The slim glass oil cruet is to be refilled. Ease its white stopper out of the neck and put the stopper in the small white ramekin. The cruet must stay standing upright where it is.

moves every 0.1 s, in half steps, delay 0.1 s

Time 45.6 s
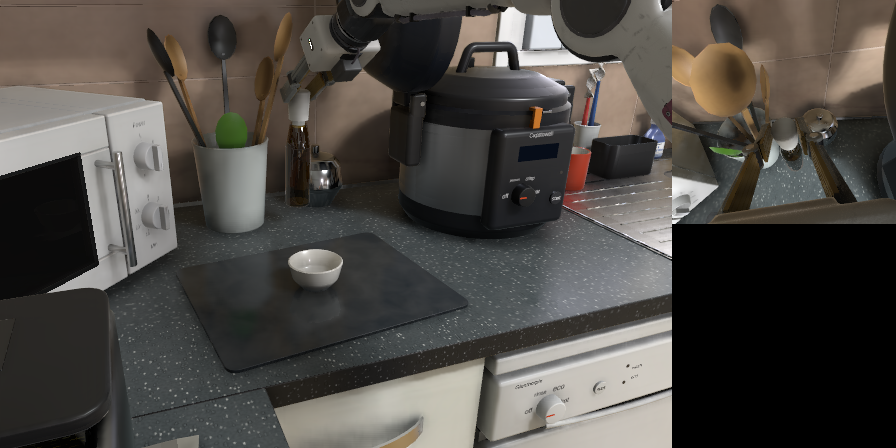C523 R486539491457559569585500553037

R507440498507500504500
R505462497504500501500
R494564500491500495500
R495542503497500497500
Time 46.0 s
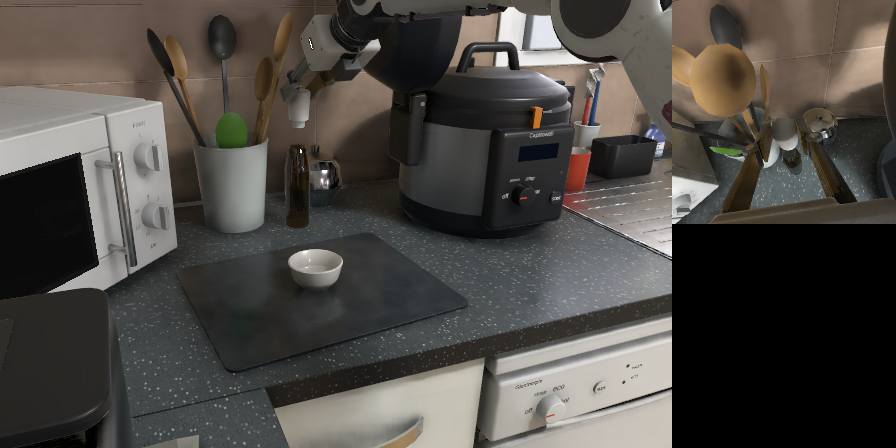C523 R486537491457558569585500553037

R509442498507500504500
R505464495503500503500
R492566500491500495500
R493548502495500496500
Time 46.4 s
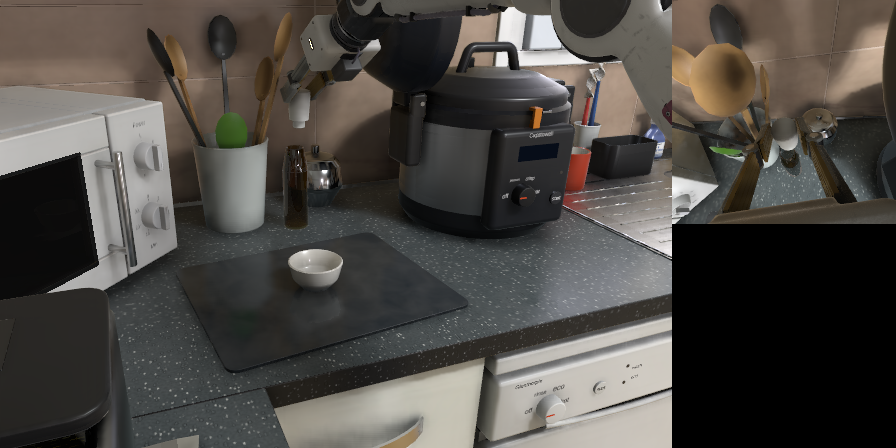C523 R486539491457559569585500553037

R506448500507500504500
R507440496505500504500
R494524498497500497500
R485578502491500494500
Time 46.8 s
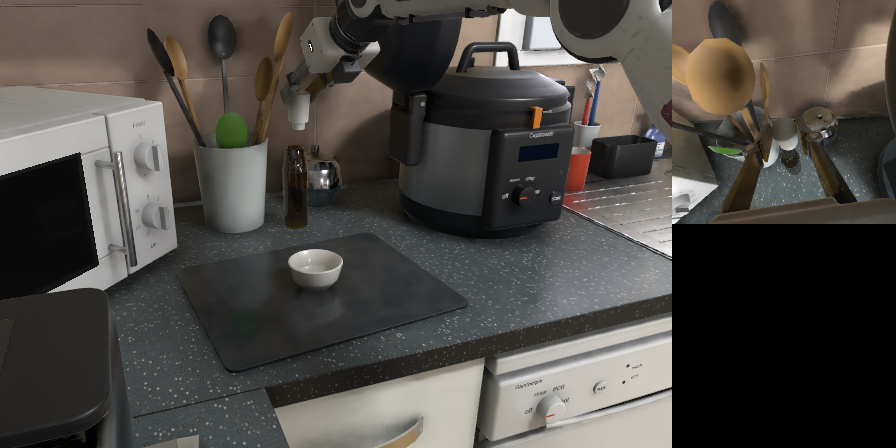C523 R486538491457558569585500553037

R487562501
hold
hold
hold
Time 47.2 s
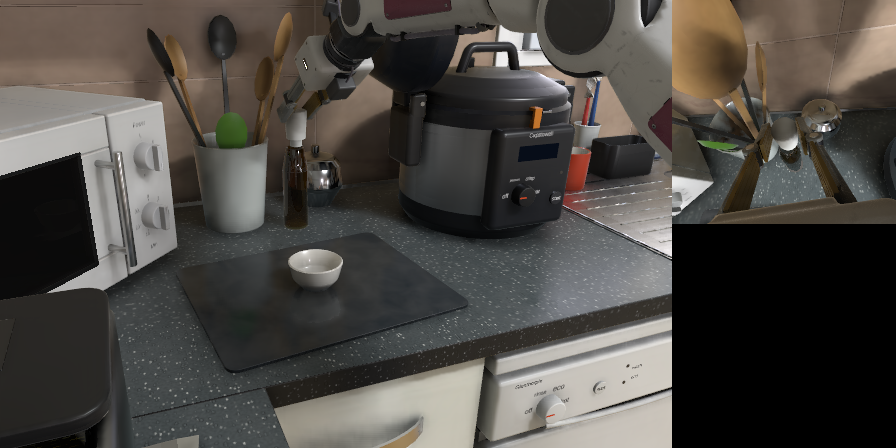C523 R484547491458561567585500553037

hold
R500492500
R503484497
R514478481
R525478461
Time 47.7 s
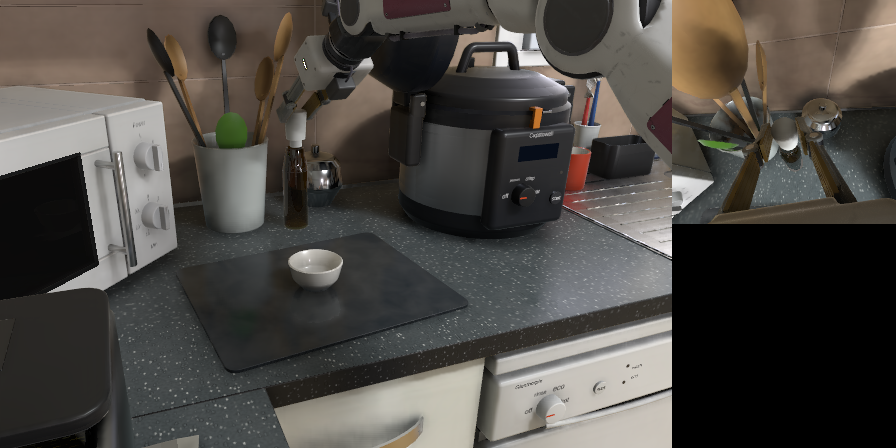C523 R484546491458562567585500553037

R532488434
R533496416500498500500
R532508399498496499500
R529518386498494499500
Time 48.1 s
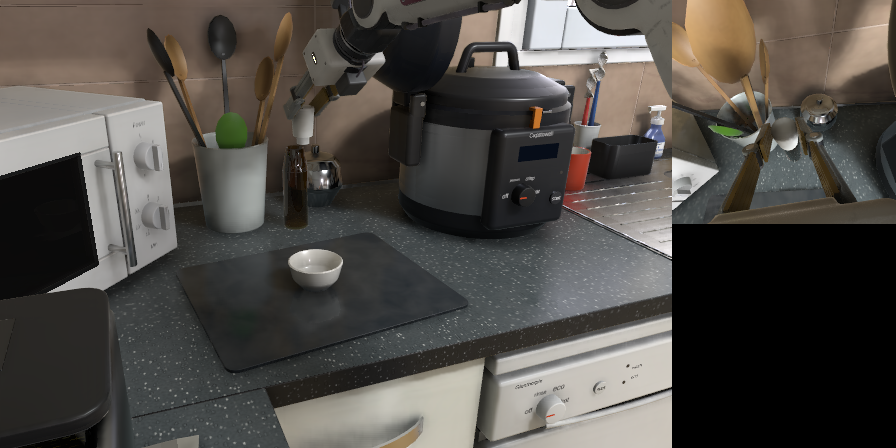C523 R489544481458561567584500553037

R525528376498492499500
R523538371498492499500
R520546373498490499500
R518554374498490499500
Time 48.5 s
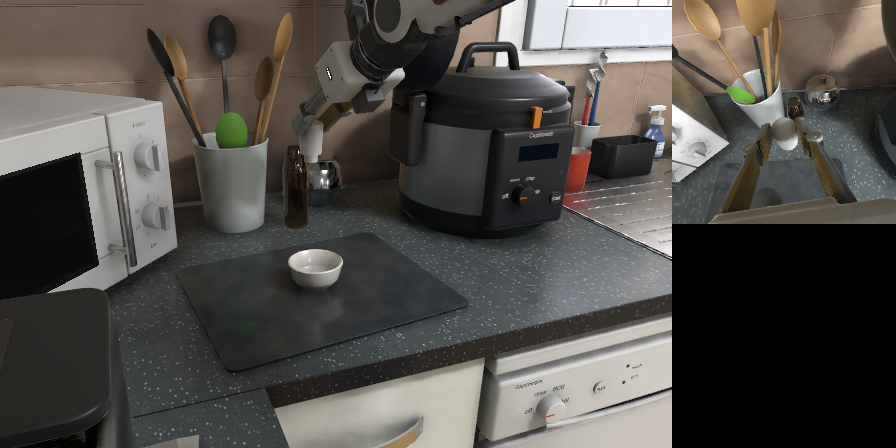C523 R493549461455561565582500557037

R514560379499490498500
R513568385499490498500
R509570399499490498500
R509568415498492499500
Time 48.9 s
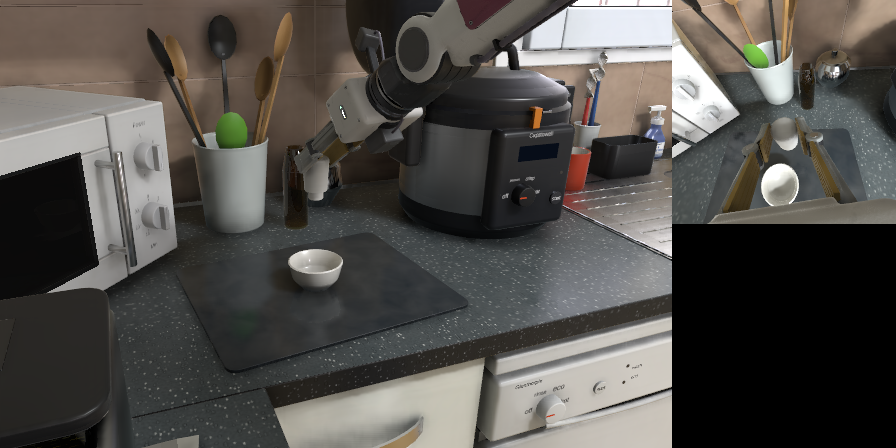C523 R495557444452561563579500561037

R505562435
R504552454
R502538469498498499500
R500522484
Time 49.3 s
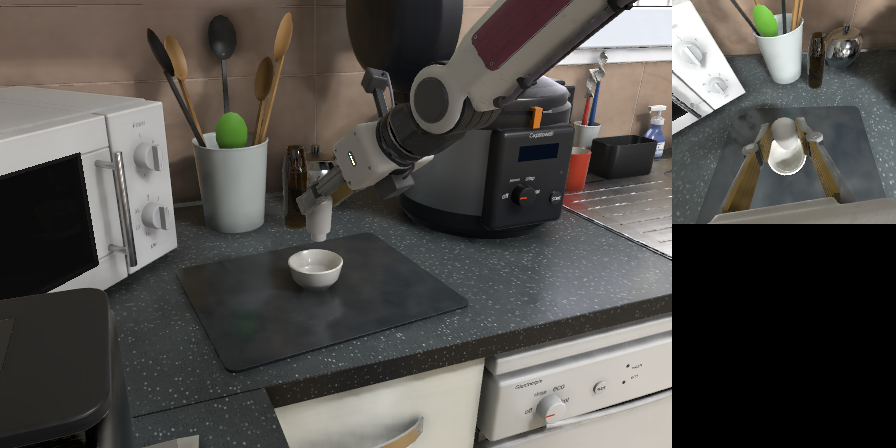C523 R497568431450561561577500564037

hold
hold
hold
hold
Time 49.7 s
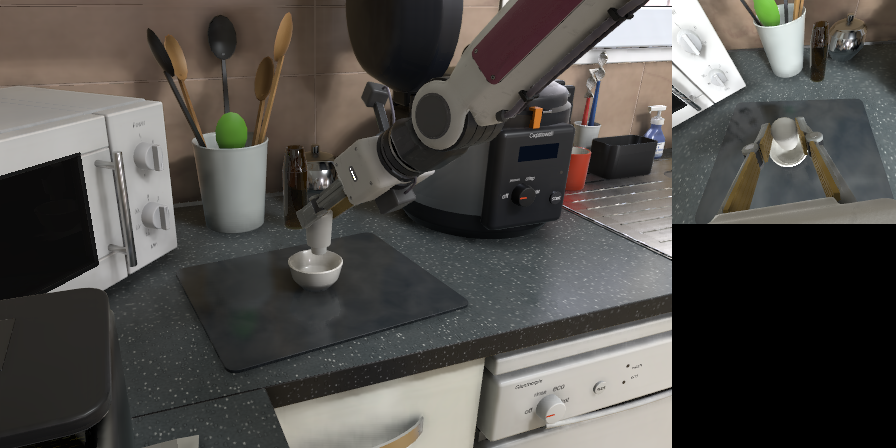C523 R497570430450562560577500564037

R496520501
R493540502
R491556502
R496556501
R498546499
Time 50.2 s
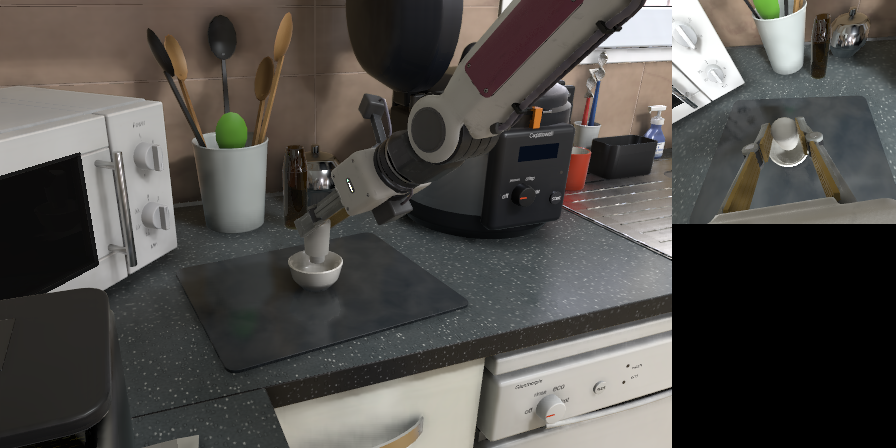C523 R495576430450562560577500564037

R500538500
R500526500
R500518500500500500521
hold
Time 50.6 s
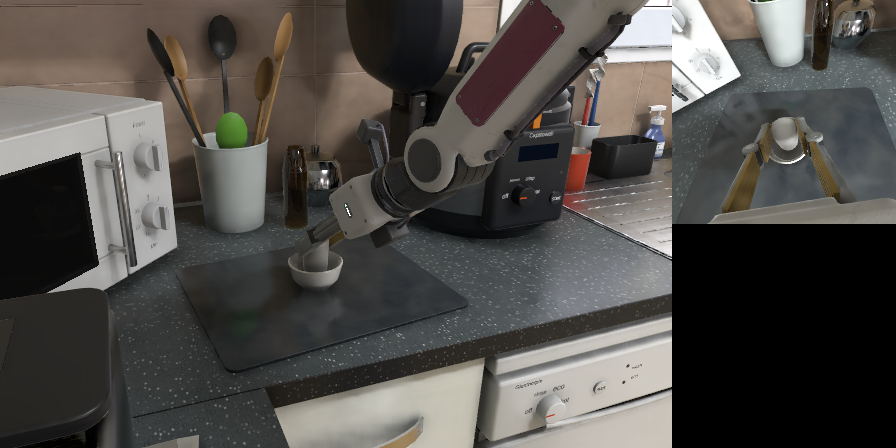C523 R495582430450562560577500564037

hold
hold
hold
hold
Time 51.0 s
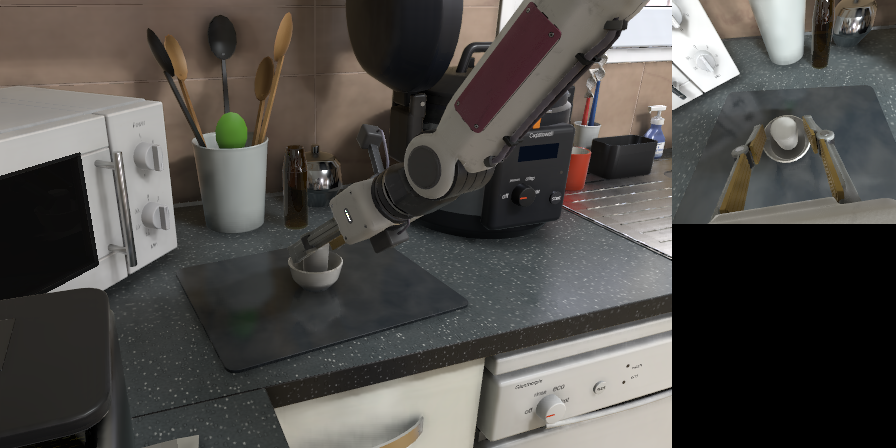C523 R495583430450562560577500564058

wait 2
R502480499
R506458493500500500532
R512430487
R518416478
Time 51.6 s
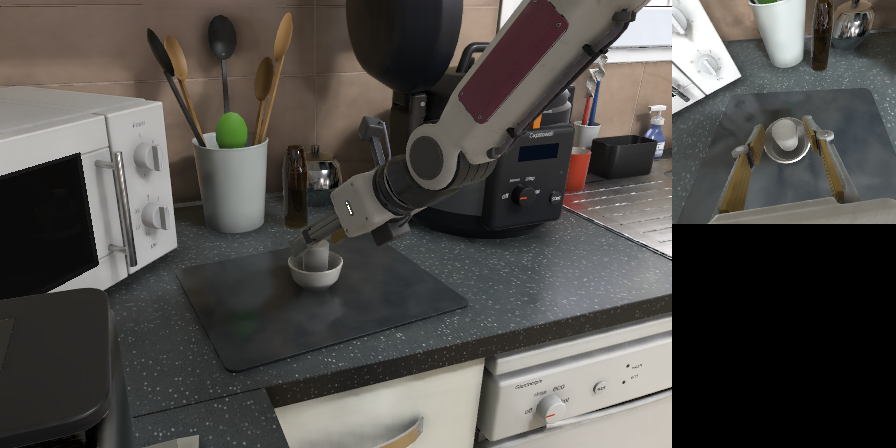C523 R496578429450562560577500564064

R522412473
R525416469
R524428471
R521442475
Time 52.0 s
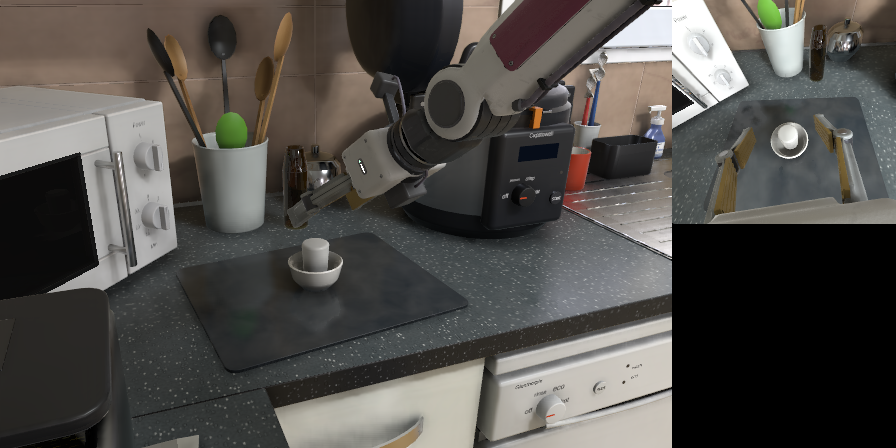C523 R500564425450562560577500564090

R513464483
R506482491
hold
hold
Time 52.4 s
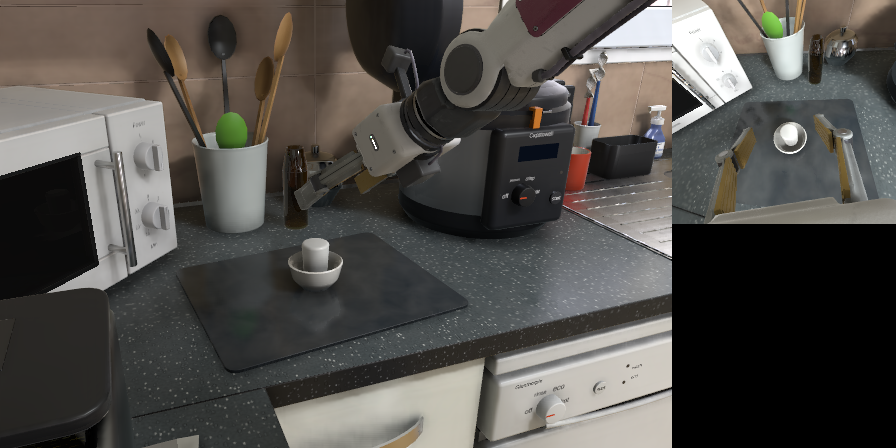C523 R502559423450562560577500564090

hold
hold
hold
hold
